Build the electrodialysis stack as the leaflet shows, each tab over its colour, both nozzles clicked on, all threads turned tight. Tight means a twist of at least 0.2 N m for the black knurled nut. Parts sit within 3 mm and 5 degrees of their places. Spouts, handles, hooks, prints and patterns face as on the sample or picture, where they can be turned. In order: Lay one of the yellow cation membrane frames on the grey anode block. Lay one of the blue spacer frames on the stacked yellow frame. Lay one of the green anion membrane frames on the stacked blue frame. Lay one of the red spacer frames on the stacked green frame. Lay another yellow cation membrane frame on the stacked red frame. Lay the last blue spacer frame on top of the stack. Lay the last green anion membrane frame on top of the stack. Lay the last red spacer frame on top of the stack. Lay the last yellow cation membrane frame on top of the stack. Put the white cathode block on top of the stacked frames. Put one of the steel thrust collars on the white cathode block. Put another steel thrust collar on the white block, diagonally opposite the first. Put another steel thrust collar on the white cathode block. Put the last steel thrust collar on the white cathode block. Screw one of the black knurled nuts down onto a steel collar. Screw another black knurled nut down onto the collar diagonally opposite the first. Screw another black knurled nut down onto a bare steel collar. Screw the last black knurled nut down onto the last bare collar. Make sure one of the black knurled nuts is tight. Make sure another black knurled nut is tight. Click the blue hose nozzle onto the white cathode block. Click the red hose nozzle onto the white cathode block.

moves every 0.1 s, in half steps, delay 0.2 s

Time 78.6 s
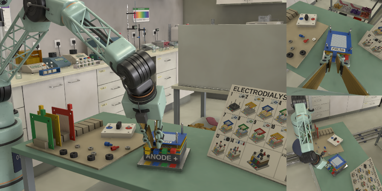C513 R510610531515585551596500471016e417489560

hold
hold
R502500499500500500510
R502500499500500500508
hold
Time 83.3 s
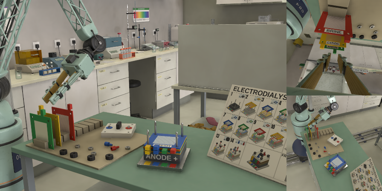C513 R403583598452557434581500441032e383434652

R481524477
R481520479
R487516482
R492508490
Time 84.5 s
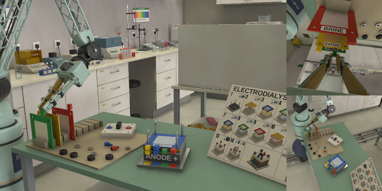C513 R398590591452557433581499442017e387436648

hold
R500500500
hold
hold
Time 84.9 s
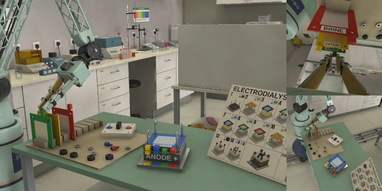C513 R398590591452557434581500441016e387436648

R500474500
R500444500
R501414497504500499500
R509406490504500499500
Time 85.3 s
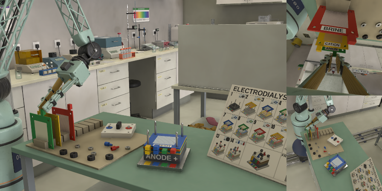C513 R398589591452557433581500441016e385435648

R536422471504500499500
R567454451502498499500
R587480435500498500500
R592492431499498498500
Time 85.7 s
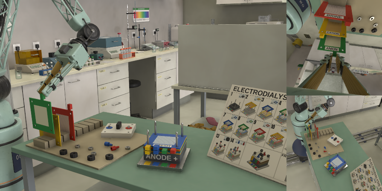C513 R401571589454562436581501442016e366428647

R592496433501494497500
R591498436504494494500
R589498441509492490500
R585500447515492488500
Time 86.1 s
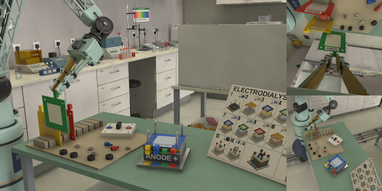C513 R419568576453564439581503441016e376431640

R581502454523490483500
R583502458529490481500
R581500459533490479500
R585504459532490477500
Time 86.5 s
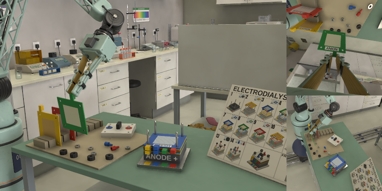C513 R437568566459574446582505444016e381434634

R585504459532490477500
R585504459532490477500
R585504459535492478500
R585504459535492478500
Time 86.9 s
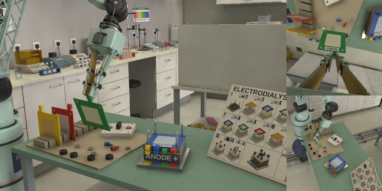C513 R454568558471589464586507449016e382435625

R585504459535492478500
R585504459532492477500
R587504459532494477500
R585504459535494478500
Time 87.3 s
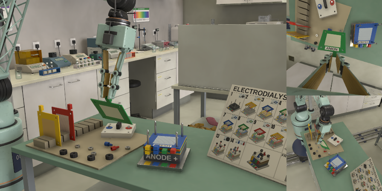C513 R471568550484598487589509456016e388441612

R587506459535494478500
R587506459536494478500
R585506459536494478500
R585506459536494478500
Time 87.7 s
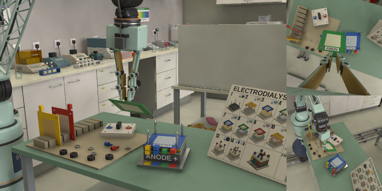C513 R488568542496599510592507462016e397451596

R583506460535494478500
R580506461535496478500
R567512468531496480500
R549520477526498484500
